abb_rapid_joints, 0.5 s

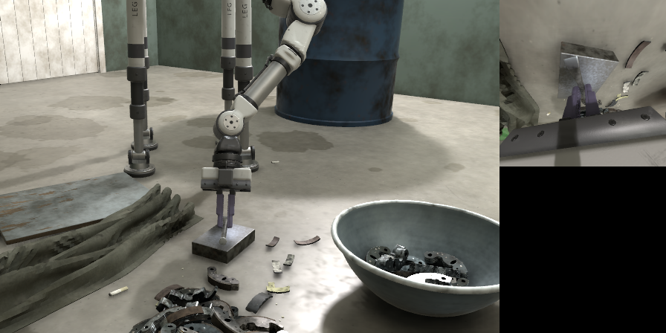R joints -66 64 141 98 -9 -37 -76, 649 31 56, 48 -10 -87, 21 98 1, 10. Torso joints 199. Camera 1666 -113 533, -93 18 -32, 18 98 2
MoveAbsJ [-65.5,63.5,140.7,97.7,-8.6,-37.1,-76.3], vmax, fine, tool0;
g_MoveTo 10.1;
Set_torso [199.0];

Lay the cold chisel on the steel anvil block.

MoveAbsJ [-65.2,62.6,140.5,96.2,-8.4,-36.6,-76.3], vmax, fine, tool0;
g_MoveTo 0.3;
